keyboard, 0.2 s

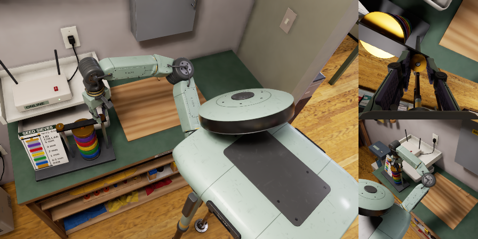R -227 890 654, 0 100 0, 66 0 75, 27. Base. Camera 1975, 8 80 59, 99 -11 0

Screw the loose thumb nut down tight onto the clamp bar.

> e23 x9
